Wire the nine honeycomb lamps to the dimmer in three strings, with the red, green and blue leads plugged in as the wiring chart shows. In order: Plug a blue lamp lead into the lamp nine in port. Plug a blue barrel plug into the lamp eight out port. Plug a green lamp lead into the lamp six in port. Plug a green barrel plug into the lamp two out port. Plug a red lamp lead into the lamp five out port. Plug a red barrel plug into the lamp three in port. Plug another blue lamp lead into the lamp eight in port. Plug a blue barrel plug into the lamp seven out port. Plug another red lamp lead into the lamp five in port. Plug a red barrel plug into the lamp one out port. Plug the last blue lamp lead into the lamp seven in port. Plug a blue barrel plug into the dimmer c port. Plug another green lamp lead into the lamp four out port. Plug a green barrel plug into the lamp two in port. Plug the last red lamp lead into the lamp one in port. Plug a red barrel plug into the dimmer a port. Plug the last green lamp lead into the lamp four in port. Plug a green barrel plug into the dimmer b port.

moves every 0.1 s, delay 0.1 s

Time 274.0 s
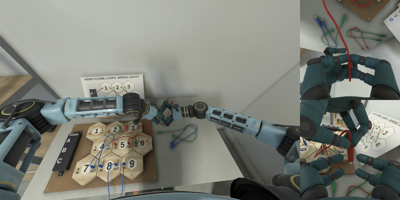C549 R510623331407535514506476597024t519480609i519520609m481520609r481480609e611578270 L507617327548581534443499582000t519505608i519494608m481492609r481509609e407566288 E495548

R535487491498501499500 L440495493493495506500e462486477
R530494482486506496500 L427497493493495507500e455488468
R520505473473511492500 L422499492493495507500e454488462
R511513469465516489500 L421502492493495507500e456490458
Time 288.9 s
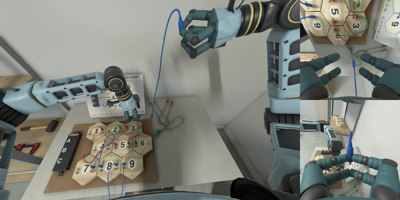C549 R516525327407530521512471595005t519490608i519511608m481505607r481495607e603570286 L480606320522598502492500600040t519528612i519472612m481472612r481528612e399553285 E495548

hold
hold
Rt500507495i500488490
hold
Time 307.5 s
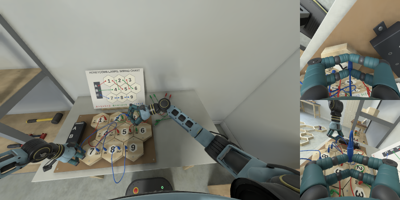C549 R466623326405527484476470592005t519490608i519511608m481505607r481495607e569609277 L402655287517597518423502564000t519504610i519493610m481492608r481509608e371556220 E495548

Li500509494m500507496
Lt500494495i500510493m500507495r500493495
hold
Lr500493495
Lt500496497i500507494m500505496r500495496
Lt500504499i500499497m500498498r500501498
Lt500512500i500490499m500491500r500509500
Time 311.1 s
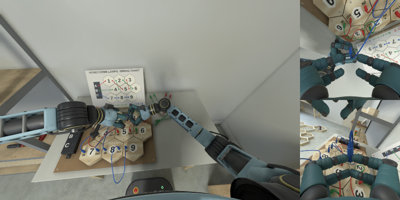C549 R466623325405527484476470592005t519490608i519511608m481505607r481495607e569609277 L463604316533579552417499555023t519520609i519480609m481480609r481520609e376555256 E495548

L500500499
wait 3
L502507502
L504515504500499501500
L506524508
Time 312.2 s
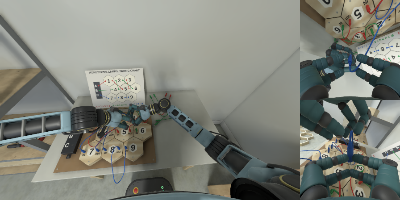C549 R466623325405527484476470592005t519490608i519511608m481505607r481495607e569609277 L465614320532579552416498555023t519520609i519480609m481480609r481520609e378559261 E495548

L502507501
L501503500
hold
hold
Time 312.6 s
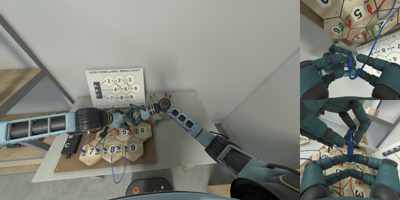C549 R466623325405527484476470592005t519490608i519511608m481505607r481495607e569609277 L465616320532579552416498555023t519520609i519480609m481480609r481520609e379560262 E495548

hold
L502501500499500501500t500495500i500505500m500505500r500495500
L502503500
Lt500495500i500505500m500505500r500495500
L501502500500500501500t500495500i500505500m500505500r500495500
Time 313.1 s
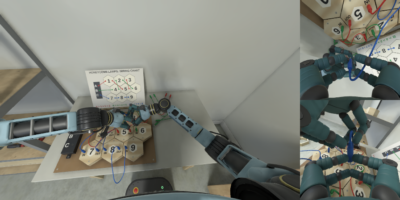C549 R466623325405527484476470592005t519490608i519511608m481505607r481495607e569609277 L466617321531580551416498555015t519515609i519484609m481484609r481517609e379560263 E495548

Lt500495500i500505500m500505500r500495500
Lt500495500i500505500m500505500r500495500
L501499499t500495500i500505500m500505500r500495500
Lt500495500i500505500m500505500r500495500
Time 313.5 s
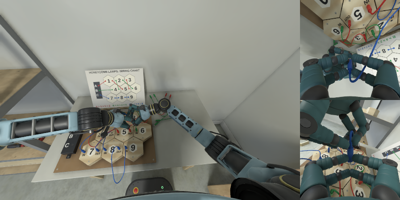C549 R466623325405527484476470592005t519490608i519511608m481505607r481495607e569609277 L466618321531580551416497555002t519509609i519490609m481490609r481510609e380561263 E495548

Lt500495500i500505500m500501500r500499500
Lt500499499i500501499m500502498r500498499
Lt500498498i500504497m500506496r500495497
Lt500496497i500507495m500509495r500492495
Lt500495497i500507495m500509494r500491494
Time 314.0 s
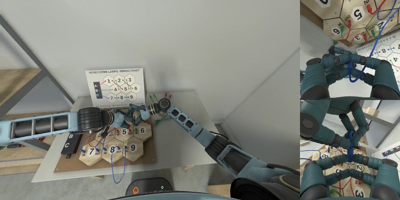C549 R466623325405527484476470592005t519490608i519511608m481505607r481495607e569609277 L466617321531580551416497555000t519505609i519494609m481491610r481509609e380561263 E495548

hold
Lt500496497
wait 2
R501499499499496498500t500505497i500490492m500492494r500509494
R501499499498492497500t500502499i500496497m500497498r500503498
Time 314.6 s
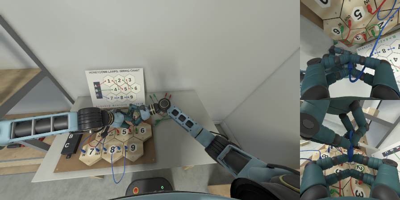C549 R466623325405528483475471592005t519490608i519511608m481505607r481495607e569609277 L466617321531580551416497555000t519505608i519494608m481492610r481509609e380561263 E495548

R501499499498492497500t500499500i500501500m500501500r500499500
Rt500497500i500503500m500503500r500497500
Rt500496499i500505500m500505499r500495499
Rt500490499i500510500m500512500r500488500
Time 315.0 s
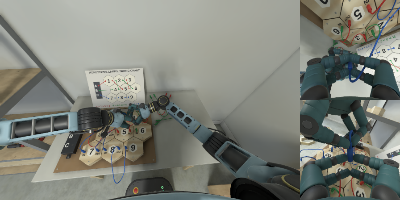C549 R466623325408530476468473591011t519487608i519514608m481508608r481492608e567607280 L466617321531580551416497555000t519505608i519494608m481492610r481509609e380561263 E495548

Rt500493500i500509501m500511501r500489501
Rt500496501i500503501
Rm500504501r500496501
hold
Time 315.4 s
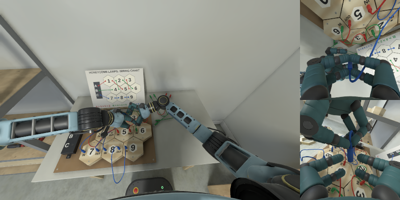C549 R466623325408530476468473591025t519480609i519521609m481518608r481482609e567607280 L466617321531580551416497555000t519505608i519494608m481492610r481509609e380561263 E495548

hold
hold
hold
R500500498
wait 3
R507497500 L491498497498500501500
R516495503 L479496495496501503500
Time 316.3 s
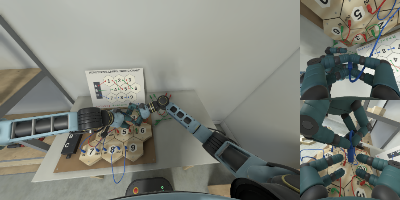C549 R466623325408530476468473591024t519480609i519520609m481520609r481481609e567607280 L465617321531581551416498555000t519505608i519494608m481492610r481509609e379560263 E495548

R528491506 L459495490494502504500
R538489509498501498500 L442495485492503505500
R541497509484507487500 L431497481492503505500
R540508509469515475500 L427499480492502505500
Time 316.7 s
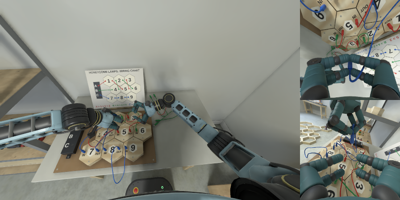C549 R475621327408531476468475591024t519480609i519520609m481520609r481480609e572606280 L451616317528585544418498557000t519505608i519494608m481492610r481509609e374558253 E495548

R537517509459523467500 L426501479493502505500
R535521509456528464500 L426504479493502504500
R533522508456533463500 L426507478493502504500
R530522507458536463500e513479513 L426510478493502504500e503498452
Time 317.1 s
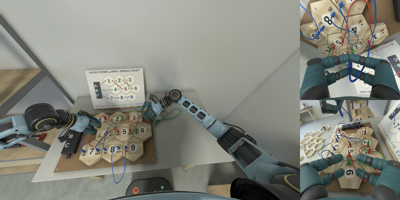C549 R488627331418553479493527596024t519480609i519520609m481520609r481480609e581601282 L426617311525590537419499559000t519505608i519494608m481492610r481509609e370555231 E495548

R527522506461540464500 L426513478494502505500e504500461
R524522505464543465500 L428518478493502505500e505501470
R522523505468546466500 L430525478493502505500
R519522504471549466500 L433531479492502505500
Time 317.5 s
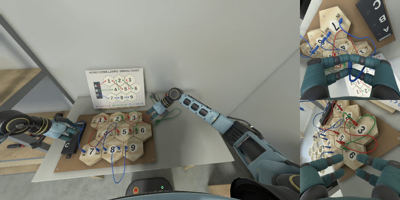C549 R498636333439578484557557559024t519480609i519520609m481520609r481480609e584594287 L399623303521593528421500561000t519505608i519494608m481492610r481509609e371555214 E495548

R517522504475552467500 L440542481492503505500
R514522503479554468500 L450549484492503505500
R512523502483557469500 L466548489493502505500
R510523502487557471500 L481539493494502505500
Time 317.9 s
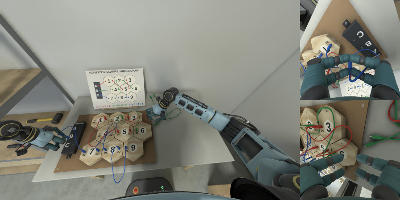C549 R503644335461591489592540506024t519480609i519520609m481520609r481480609e582593289 L382637298519596520423502564000t519505608i519494608m481492610r481509609e371555215 E495548

R505519501492550475500e469520497 L492524496
R502515501496543480500e449546475 L498511498
R502513500498538483500e430559457
R504514497499536485500e421552450
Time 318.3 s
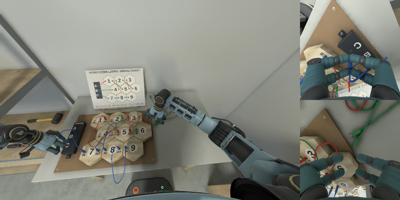C549 R504650336485599497584511447024t519480609i519520609m481520609r481480609e567604284 L379645297516597516424502565000t519505608i519494608m481492610r481509609e371556220 E495548

R505515495499530486500e430534457
R504513494500523489500e446518468
R503508496500514493500e467508481
hold
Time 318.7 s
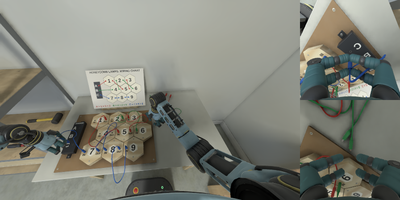C549 R506654336497600499567501426024t519480609i519520609m481520609r481480609e550612274 L379645297515597516424501564000t519505608i519494608m481492610r481509609e371556220 E495548

hold
hold
hold
R508509504500501500500e495500498 L501505499498500502500
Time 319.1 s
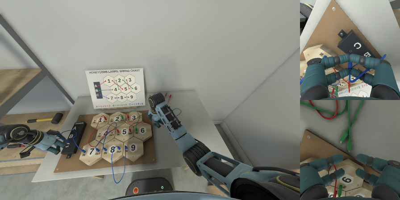C549 R506654335498600499564500423024t519480609i519520609m481520609r481480609e546613272 L379645297515597516424501565000t519505608i519494608m481492610r481509609e371556220 E495548

R515518510500503500500e491500496 L501511499495500504500
R520530514500504500500e491500496 L501515500
R521537514500504499500 L501515500
R516536510 L501512499
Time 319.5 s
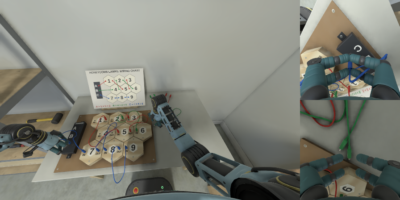C549 R511663340499600498561499421024t519480609i519520609m481520609r481480609e544613271 L379649297512599512424502564000t519505608i519494608m481492610r481509609e370557224 E495548

R509529504t500505500i500495500m500495500r500505500 L501509499
R504521500 L501506499
R502514499t500505500i500495500m500495500r500505500 L501505499
Rt500502503i500495500m500495500r500505500 L501506500
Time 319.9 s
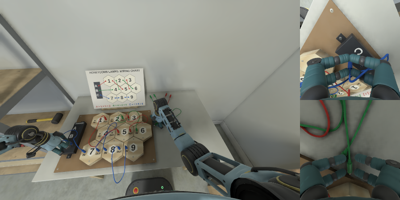C549 R513669342499600499561500420013t518487606i519516609m481516609r481484609e544613272 L379652297512599512424502564000t519505608i519494608m481492610r481509609e371557226 E495548

Rt500502503i500495500m500495500r500505500 L502506501
R503509500t500501504i500495500m500495500r500505500 L502508501
Rt500501504i500495500m500495500r500505500 L502509500
Rt500501505i500495500m500495500r500499500 L501511500
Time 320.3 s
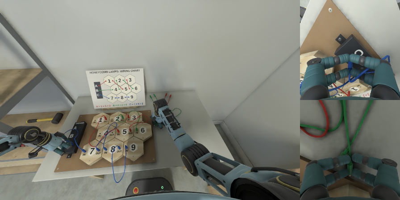C549 R513670342500600500561500420000t518495604i519510609m481510609r481490609e544613272 L379654298512599512424501564000t519505608i519494608m481492609r481509609e370558228 E495548

R502506499499500501500t500500505i500495500m500501500r500499500 L501513499t500498499i500503498m500505497r500495498
Rt501501504i500495500 L501512500
Rt501502504i500494499
R505504503i500493498r500499501 L501505500
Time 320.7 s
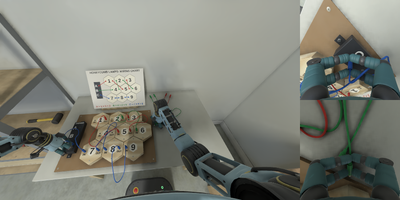C549 R513671342499600500561501420000t519497606i519508611m481511609r481489608e543613273 L378656298512598513423501564000t519505609i519493609m481491608r481509607e370558229 E495548

R509502506t500502503 L501500500
R516502511t500500502i500494497 L501497500
R521502515t500501500i500493494m500496498r500503499 L502494500
R523503516t500501499i500492493m500495497r500505498 L502494500
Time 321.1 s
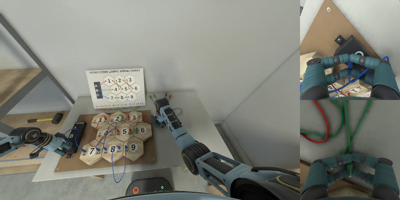C549 R517670344499600500561500420000t518498608i519508612m481511609r481489608e546612273 L379655298512598512424502564000t519505609i519493609m481491609r481509609e371558228 E495548

R523503515r500504498 Li500505497m500507496r500494497
R518503511t500498500i500497495m500499499r500501499 Lt500497498
R512503506t500490502i500506497m500505500r500495500 Lt500497497i500506496m500508494r500493495
R507503503t500485502i500511498m500509501r500491501 Lt500496497m500509494r500492494
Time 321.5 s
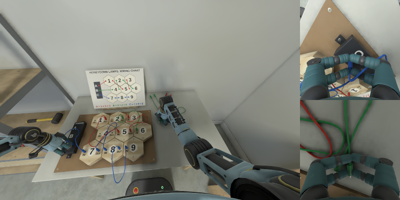C549 R522671348499600499561500420000t518496607i519508611m481511608r481489608e548611276 L379655297512599512423502564000t519505609i519493609m481491610r481509610e371557227 E495548

Rt500485502i500511499m500509501r500491501 Li500507495m500509493r500491493
Rt501486503m500507501r500492502
Rt501488502m500503500
Rt500490503r500497501
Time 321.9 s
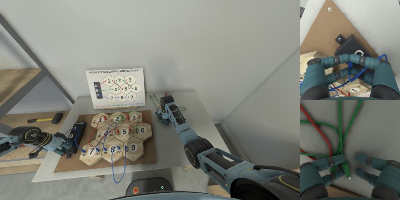C549 R523671349499600499560500420021t519481608i519519609m481520609r481479609e548611276 L379655297512599512424502564000t519505608i519494609m481492610r481509610e370557227 E495548

hold
Rt500499501i500498499m500498499r500502499
Rt500503500i500495497m500495497r500506497
Rt500506499i500492496m500492496r500509496
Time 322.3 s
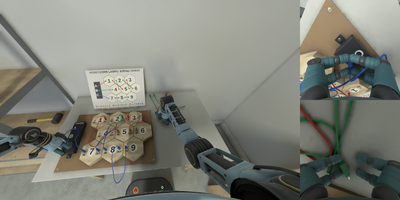C549 R523671349499600500560500420023t519478607i519518608m481519608r481479609e548611276 L379655297512599512424502564000t519505608i519494609m481492610r481509610e370557227 E495548

Rr500507496
Rr500505498
Rt500498502i500507503m500506503r500495503
Rt500497503m500508504r500493504
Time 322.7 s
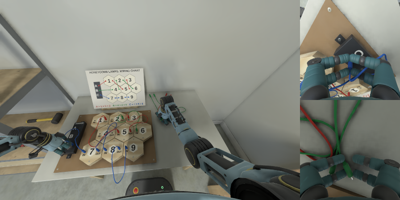C549 R523671349499600499561500420015t518482607i519513606m481514606r481485607e548611276 L379655297512599512424502564000t519505608i519494609m481492610r481509610e371557227 E495548

Rt500496503m500508504r500493504
Rt500496503m500503501r500497501 L502496499
Rt500496503r500500499
Rr500501499
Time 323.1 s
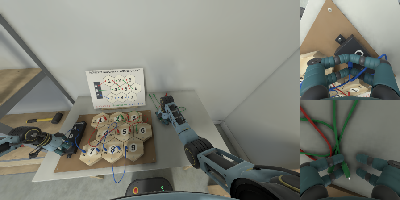C549 R523671349499600500561500420022t518481608i519520609m481521609r481479610e548611276 L379654297512599512424502564000t519505608i519494609m481492610r481509610e371557227 E495548

Rt500496503m500499500r500501500 L502496500
hold
hold
Rt500495504
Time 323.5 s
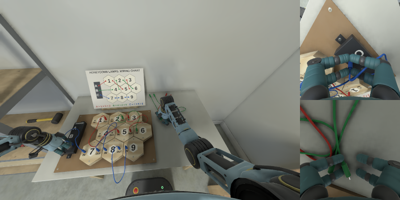C549 R523671349499600500560500420023t518481608i519520609m481520609r481480609e548611276 L379654297512599512424502564000t519505608i519494609m481492611r481509610e371557227 E495548

R500501498499498500500
R496500495499493500500
R491500492499486501500
R485502488499479501500
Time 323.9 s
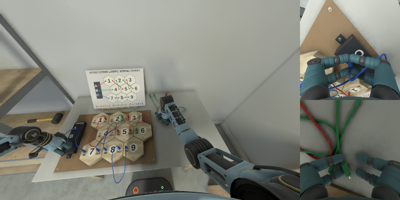C549 R522670348499600499565500424024t518479610i519520609m481520609r481480609e548611276 L379654297512599511424502564000t519505608i519494609m481492611r481509610e371557227 E495548

R483503486499478501500
R485503487499482501500
R490504489t501504501i500495501m500495500r500505500
R494505493t500505500
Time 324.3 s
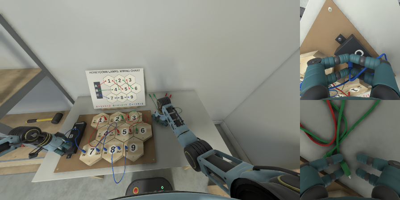C549 R518671345499600499579501438024t518479610i519520609m481520609r481480609e548612274 L379654297512599512424502564000t519505608i519494609m481492611r481509610e371557227 E495548

R498506495t500506500i500495500m500495500r500505500
Rt500501500i500495500m500495500r500505500
R501505496499499500500t500498501i500495500m500495500r500505500
Ri500495500m500495500r500505500
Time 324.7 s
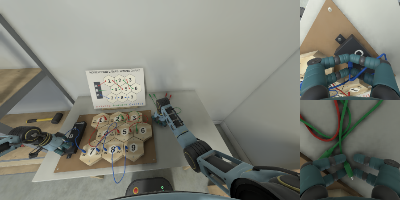C549 R517671344499600499580501440012t519485608i519513609m481513609r481486609e547612274 L379654297512599512424502564000t519505608i519494609m481492611r481509610e371557227 E495548

Ri500495501m500501500r500500499
Ri500495500
Ri500495500m500501500
Ri500495500
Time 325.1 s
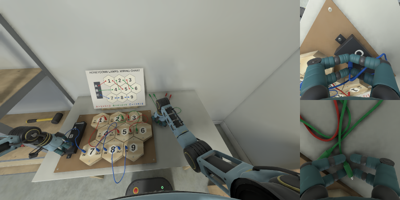C549 R517671344499600499580501441006t518484607i519507609m481513609r481486609e547612274 L379654297512599512424502564000t519505608i519494609m481492611r481509610e371557227 E495548

Ri500495500
Ri500495500
Rt500499501i500500499m500499499r500502499
Rt500501501i500499498m500496498r500504498
